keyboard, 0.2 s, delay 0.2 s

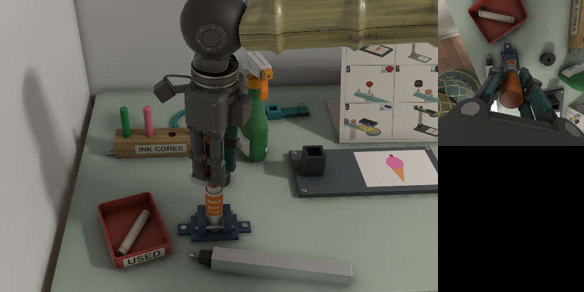R -6 521 613, -1 100 1, 43 0 90, 26. Camera 663, 0 62 78, 100 0 0

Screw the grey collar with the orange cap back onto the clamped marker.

> f6 s1 x4
